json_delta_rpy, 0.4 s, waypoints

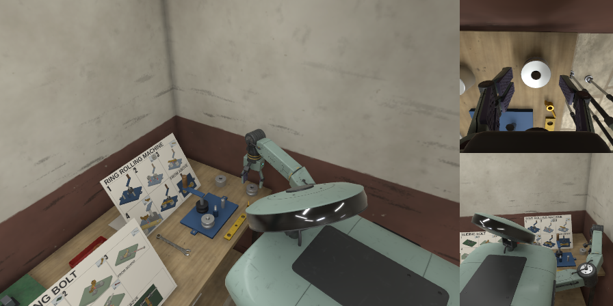R 607 -437 920, 0 0 -100, -98 -20 0, 74. Base. Camera -46 448 1843, 55 -61 -57, -74 -67 0

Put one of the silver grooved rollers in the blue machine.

{"arm": {"position": {"x": -0.2, "y": 0.8, "z": -35.4}, "rotation": {"roll": 0.0, "pitch": -0.1, "yaw": 0.0}}, "base": {"forward": 0.0, "left": -0.1, "turn_left": 0.0}}
